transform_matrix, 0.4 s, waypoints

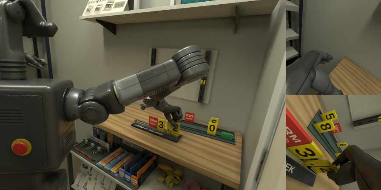R 263 -601 937, -34 -45 -83, 70 -71 10, 0, tips 15 35 124, 17 50 125, 6 45 63, -10 43 56, -22 42 51. L 594 207 1190, 20 -80 -57, -97 -25 1, 96, tips 15 12 123, 21 -106 124, 4 -106 125, -13 -107 122, -28 -104 102. Base. Camera -453 -324 1308, 96 -11 -27, -10 -99 5
right matrix: 0.628 0.702 -0.335 0.263 0.549 -0.706 -0.448 -0.601 -0.551 0.098 -0.829 0.937; gripper: 0.000; thumb: 0.015 0.035 0.124; index: 0.017 0.050 0.125; middle: 0.006 0.045 0.063; ring: -0.010 0.043 0.056; little: -0.022 0.042 0.051
left matrix: 0.145 -0.969 0.200 0.594 -0.546 -0.247 -0.800 0.207 0.825 0.007 -0.565 1.190; gripper: 0.096; thumb: 0.015 0.012 0.123; index: 0.021 -0.106 0.124; middle: 0.004 -0.106 0.125; ring: -0.013 -0.107 0.122; little: -0.028 -0.104 0.102
base: 0.000 0.000 0.000

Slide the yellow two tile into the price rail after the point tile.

right matrix: 0.627 0.703 -0.335 0.264 0.549 -0.704 -0.450 -0.600 -0.552 0.098 -0.828 0.927; thumb: 0.017 0.048 0.120; index: 0.018 0.042 0.123; middle: 0.006 0.044 0.064; ring: -0.010 0.043 0.055
left matrix: 0.145 -0.969 0.200 0.594 -0.545 -0.246 -0.801 0.207 0.826 0.007 -0.564 1.190
